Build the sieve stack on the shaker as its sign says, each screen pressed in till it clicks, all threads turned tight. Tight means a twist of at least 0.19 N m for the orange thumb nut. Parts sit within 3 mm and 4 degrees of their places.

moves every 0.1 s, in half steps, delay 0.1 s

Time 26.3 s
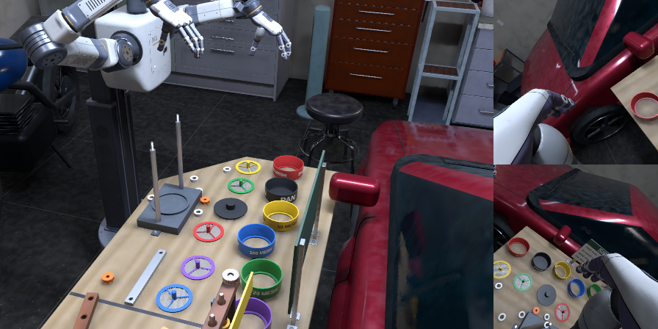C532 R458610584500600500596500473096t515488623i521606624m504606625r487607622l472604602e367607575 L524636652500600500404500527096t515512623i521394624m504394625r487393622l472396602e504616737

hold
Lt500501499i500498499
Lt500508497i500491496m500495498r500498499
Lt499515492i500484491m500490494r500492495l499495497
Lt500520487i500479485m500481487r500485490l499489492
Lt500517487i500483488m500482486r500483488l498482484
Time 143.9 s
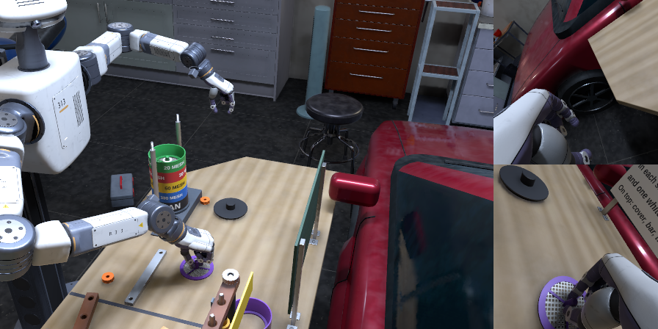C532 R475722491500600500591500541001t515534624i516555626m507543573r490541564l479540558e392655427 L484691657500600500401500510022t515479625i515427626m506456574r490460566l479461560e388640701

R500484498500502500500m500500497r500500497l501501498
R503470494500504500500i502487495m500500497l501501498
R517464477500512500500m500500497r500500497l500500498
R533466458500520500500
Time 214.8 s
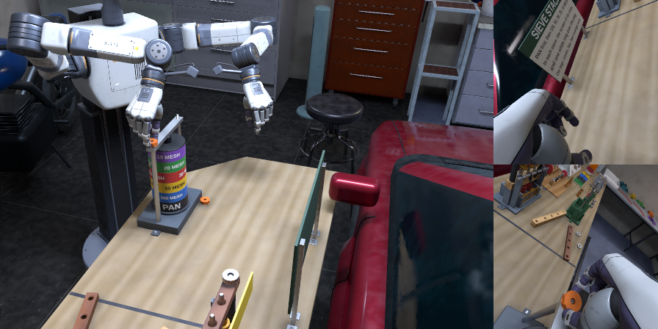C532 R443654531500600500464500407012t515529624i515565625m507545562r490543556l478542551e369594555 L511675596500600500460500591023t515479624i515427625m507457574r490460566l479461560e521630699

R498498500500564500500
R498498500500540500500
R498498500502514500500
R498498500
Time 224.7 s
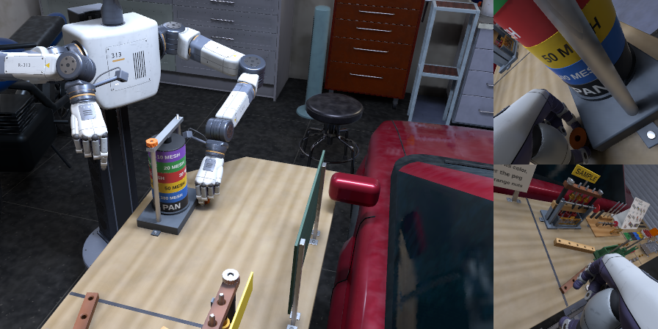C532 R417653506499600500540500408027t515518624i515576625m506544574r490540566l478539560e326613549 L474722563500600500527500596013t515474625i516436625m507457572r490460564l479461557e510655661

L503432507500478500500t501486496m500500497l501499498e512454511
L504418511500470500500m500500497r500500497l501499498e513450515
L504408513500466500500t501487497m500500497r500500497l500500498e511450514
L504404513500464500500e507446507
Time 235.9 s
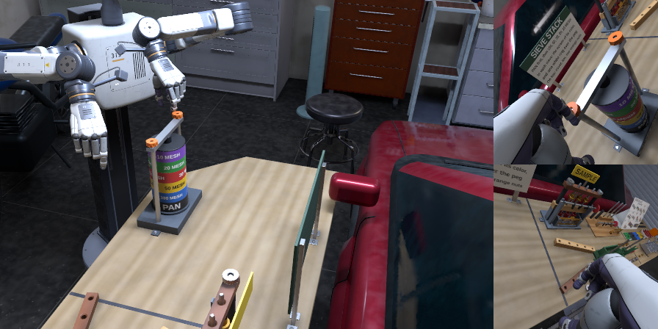C532 R417653506499600500540500408027t515518624i515576625m506544574r490540566l478539560e326613549 L448653582500600500431500572029t515486624i516427625m506457574r490460566l478461560e496606651

L532502474i499494501
L514504460i499491501
L495504454i500489500
L471502460i501494500
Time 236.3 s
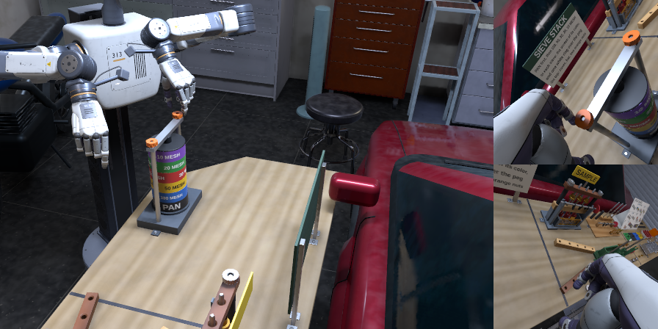C532 R417653507499600500540500409027t515518624i515576625m506544574r490540566l478539560e326613549 L454653578500600500430500571033t515486624i513420626m506457574r490460566l478461560e499608652

L456500477i502499500
L448498504i502502500e474486479
L454498526i501503500
L481500545
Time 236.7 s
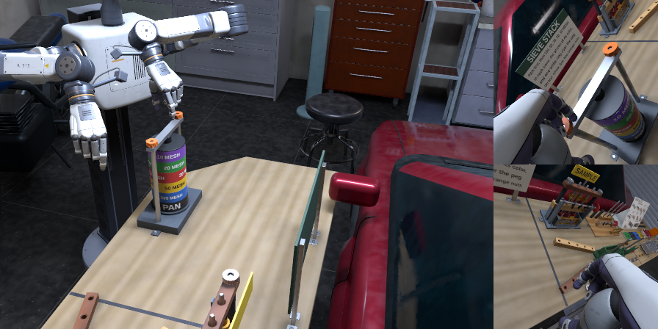C532 R416653506499600500540500408027t515518624i515576625m506544574r490540566l478539560e326613549 L444653575500600500431500572034t515486624i515418626m506457574r490460566l478461560e493607646

L508502553i500502500
L539502542
L555500523
L559500491i500501500
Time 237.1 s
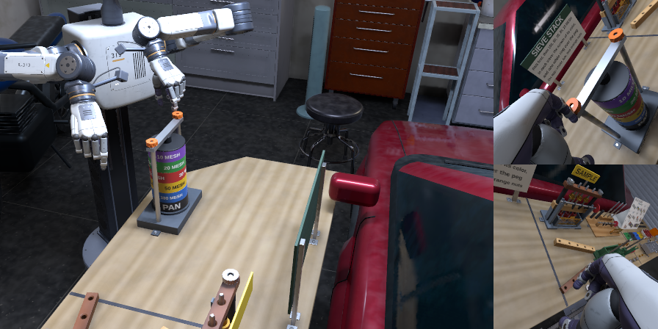C532 R417653506499600500540500408027t515518624i515576625m506544574r490540566l478539560e326613549 L448653584500600500431500572033t515486624i515420626m506457574r490460566l478461560e497606651

L548500463
L521500443e487502481
L496500440
L489500461
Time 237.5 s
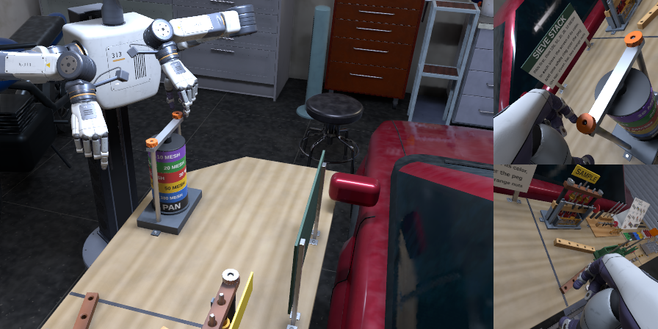C532 R417653506499600500540500408027t515518624i515576625m506544574r490540566l478539560e326612549 L456653576499600500431499572032t515486624i515421626m506457574r490460566l478461560e500608653

hold
hold
hold
L500500500
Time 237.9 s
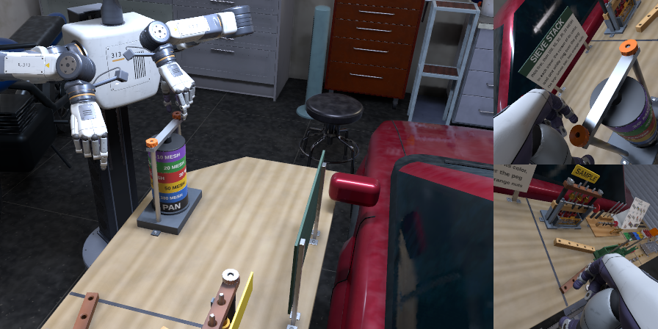C532 R417653506499600500540500408027t515518624i515576625m506544574r490540566l478539560e326612549 L454653573500600500431500572032t515486624i515421626m506457574r490460566l478461560e497608650

hold
L498500498t500488500i500512500
L505502495500502500500
L507502495500504500500t500489500i500513500
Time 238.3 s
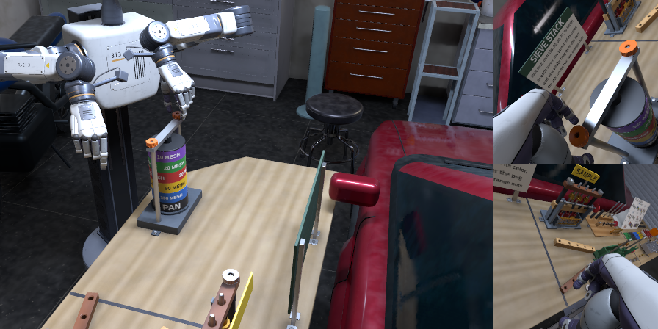C532 R417653506499600500540500408027t515518624i515576625m506544574r490540566l478539560e326612549 L454653573500600500431500572024t515480624i515427626m506457574r490460566l478461560e497608650

L505502497500506500500t500490500i501514500
Lt500490500i500507499
L500500500500504500500t500493498i501509497l501500499
L500502500500520500500t502478492i504523490m500500497r500500498l501499498
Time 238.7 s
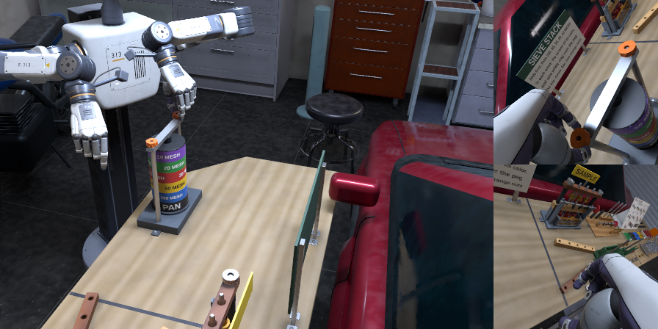C532 R417653506499600500540500408027t515518624i515576625m506544574r490540566l478539560e326612549 L455653572500600500433500574014t515474626i515435627m506457574r490460566l478461560e498609650

L500502500500546500500t504464483i507537481r500500497l501500497
L500500502500562500500t505461481i508538479m500500497l501500497
L500500502500568500500t505459481i507539479m500500497r500500497e535526538
L500500500500568500500m500500497r500500497l500500497
